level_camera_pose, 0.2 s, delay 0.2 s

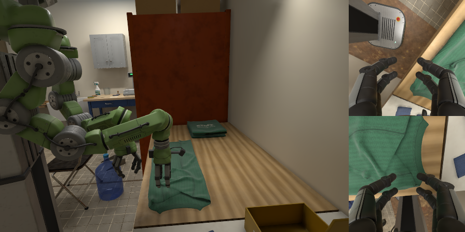R -62 436 653, 0 100 0, -3 0 -100, 43, tips 19 -30 147, 18 29 147, -18 29 147, -18 -29 147. L -229 435 731, 0 100 0, 83 0 55, 42, tips 18 29 147, 18 -29 147, -18 -29 147, -18 29 147. Base. Camera 533, -1 25 97, 100 5 0
R485609413500600500497500400043t500500500i500500500m500500500r500500500 L443609433500600500583500555042t500500500i500500500m500500500r500500500 B500500500

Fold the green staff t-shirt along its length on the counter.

Rt500499500m500501500 B504389608
